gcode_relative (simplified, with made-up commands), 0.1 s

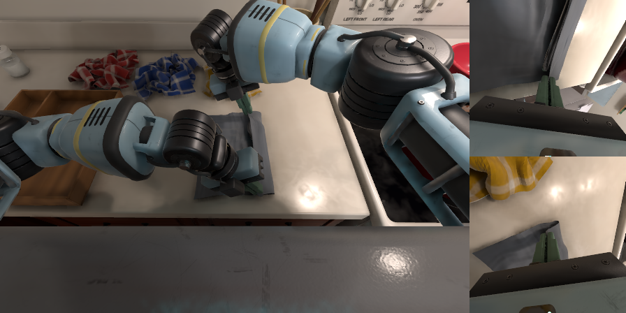R 568 -35 956, 0 -37 -93, 0 -93 37, 2. L 336 -47 941, 0 -55 -84, 0 -84 55, 2. Base. Head 0 57. Camera 151 0 1360, 54 0 -84, 0 -100 0

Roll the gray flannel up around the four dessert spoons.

T1 G91 G1 X0.0 Y0.0 Z0.0 A0.0 B0.0 C0.0 S5.0
T2 G91 G1 X0.0 Y0.6 Z-0.5 A-0.4 B0.5 C0.0 S5.6
